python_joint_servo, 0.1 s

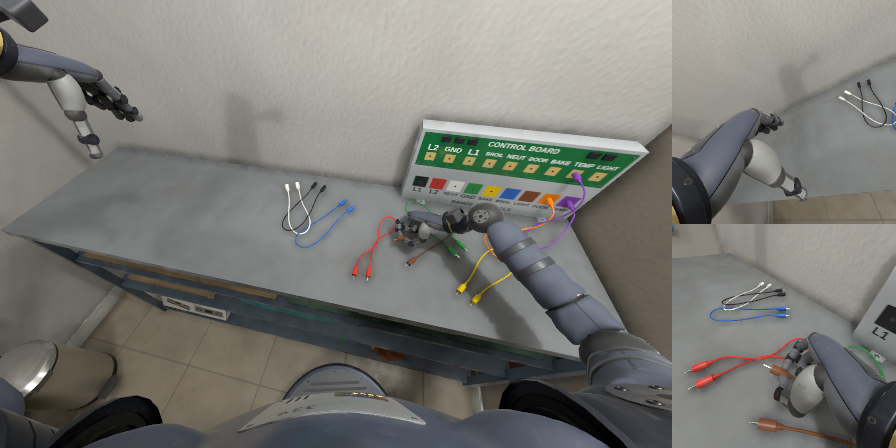R joints 18 47 -24 96 85 -58 -1, 501 -209 36, -23 53 -82, 91 41 1, 1, tips 17 35 106, 19 57 109, 7 45 62, -10 42 55, -22 42 50. L joints 74 63 -32 107 72 -104 30, 507 367 387, 0 0 -100, -100 0 0, 96, tips 15 12 123, 21 -106 124, 4 -106 125, -13 -107 122, -28 -104 102. Torso joints 751. Base. Head -2 52. Camera 125 -2 596, 62 -2 -79, -3 -100 0
right.servo_j([0.314, 0.816, -0.413, 1.678, 1.485, -1.010, -0.015])
right.gripper.move(0.001)
right.move_thumb(0.017, 0.035, 0.106)
right.move_index(0.019, 0.057, 0.109)
right.move_middle(0.007, 0.045, 0.062)
right.move_ring(-0.010, 0.042, 0.055)
right.move_little(-0.022, 0.042, 0.050)
left.servo_j([1.296, 1.108, -0.554, 1.864, 1.258, -1.810, 0.521])
left.gripper.move(0.096)
left.move_thumb(0.015, 0.012, 0.123)
left.move_index(0.021, -0.106, 0.124)
left.move_middle(0.004, -0.106, 0.125)
left.move_ring(-0.013, -0.107, 0.122)
left.move_little(-0.028, -0.104, 0.102)
torso.move(0.751)
base.move(0.000, 0.000, 0.000)
head.move(-0.033, 0.903)

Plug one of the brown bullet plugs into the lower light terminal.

right.servo_j([0.318, 0.819, -0.411, 1.683, 1.488, -1.016, -0.007])
right.gripper.move(0.000)
right.move_thumb(0.019, 0.049, 0.098)
right.move_index(0.022, 0.042, 0.099)
right.move_ring(-0.010, 0.042, 0.056)
right.move_little(-0.021, 0.041, 0.051)
